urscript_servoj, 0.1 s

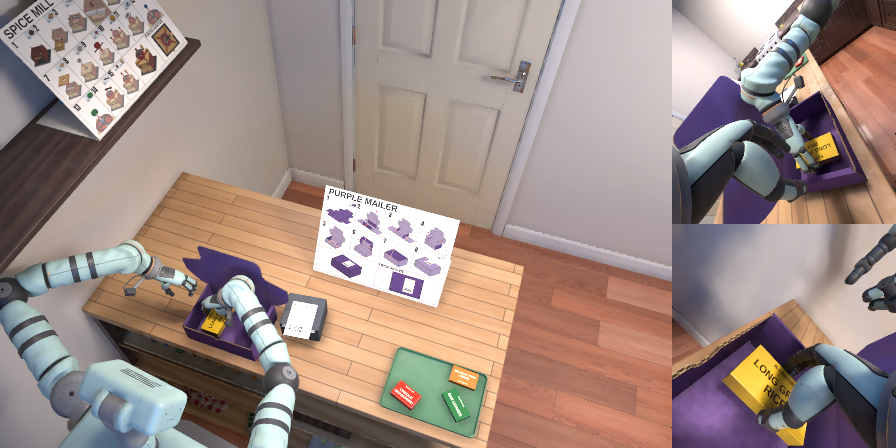R joints 78 -1 -49 52 101 -81 -17, 474 193 944, -1 0 -100, -11 99 0, 53, tips 13 7 104, 18 72 105, 4 73 106. L joints 107 96 -101 117 136 -52 -15, 439 265 1078, 0 0 -100, -53 85 0, 40, tips 12 -13 104, 18 -65 105, 4 -66 105. Torso joints 269. Base. Camera -77 -545 2446, 54 30 -79, 46 -89 -3
servoj([1.3646, -0.0220, -0.8591, 0.9096, 1.7651, -1.4130, -0.2942]) # right
rq_move(87) # right
set_thumb([0.013, 0.007, 0.104]) # right
set_index([0.018, 0.072, 0.105]) # right
set_middle([0.004, 0.073, 0.106]) # right
servoj([1.8723, 1.6712, -1.7650, 2.0344, 2.3824, -0.9103, -0.2609]) # left
rq_move(129) # left
set_thumb([0.012, -0.013, 0.104]) # left
set_index([0.018, -0.065, 0.105]) # left
set_middle([0.004, -0.066, 0.105]) # left
set_torso([0.269])
set_base([0.000, 0.000, 0.0000])

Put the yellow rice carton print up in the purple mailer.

servoj([1.3534, -0.0202, -0.9214, 0.8808, 1.7793, -1.3408, -0.3473]) # right
rq_move(134) # right
set_thumb([0.014, 0.018, 0.104]) # right
set_index([0.018, 0.065, 0.105]) # right
set_middle([0.004, 0.069, 0.105]) # right
servoj([1.8715, 1.6735, -1.7647, 2.0346, 2.3842, -0.9106, -0.2635]) # left
rq_move(128) # left
set_index([0.019, -0.065, 0.105]) # left
set_base([0.000, 0.000, -0.0001])
